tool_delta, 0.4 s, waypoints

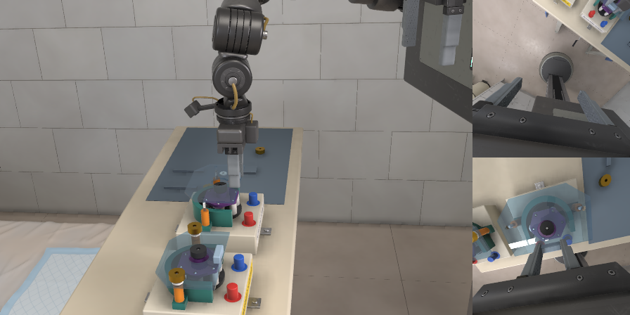R -22 497 991, 0 100 0, 15 0 99, 35. L 283 221 853, 0 100 0, -18 0 98, 110. Base. Camera 623, -2 42 91, 100 4 0

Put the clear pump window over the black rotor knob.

R500500506500500500490 L500500500 B500500500
